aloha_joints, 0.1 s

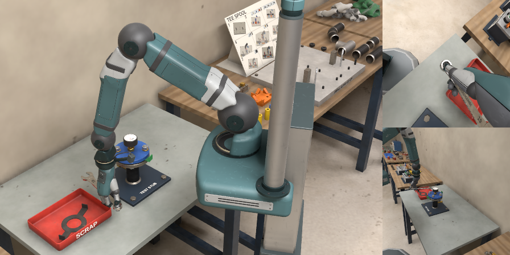R joints 1 51 115 14 -64, 439 -31 118, -28 -53 -80, 37 71 -60, 0, tips 65 95 80, 22 62 92, 5 58 93. Torso joints 817. Base. Camera -81 1335 1333, 17 -82 -55, -98 -20 0
[0.020, 0.882, 2.014, 0.247, -1.114, 0.00, 0.065, 0.095, 0.080, 0.022, 0.062, 0.092, 0.005, 0.058, 0.093, 0.817, 0.000, 0.000, 0.000]

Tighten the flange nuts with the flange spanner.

[0.109, 0.693, 2.166, 0.284, -1.333, 0.00, 0.064, 0.096, 0.079, 0.023, 0.061, 0.092, 0.005, 0.058, 0.093, 0.817, 0.000, 0.000, 0.000]
